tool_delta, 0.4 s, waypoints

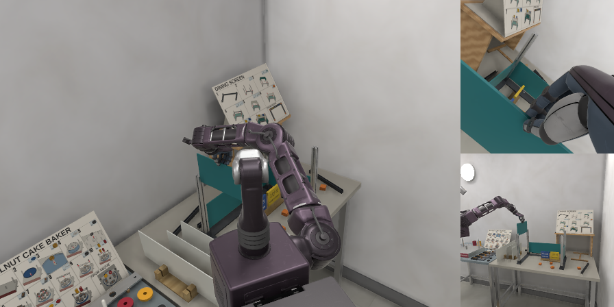R -88 727 1214, -4 99 16, 58 -11 81, 0, tips 13 34 104, 17 45 105, 4 44 105, -10 43 102, -22 41 91. Base. Camera 1157, -3 50 87, 100 7 0

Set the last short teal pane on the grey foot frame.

R493499559t502527486i500481490m500493496r500497499l500501500
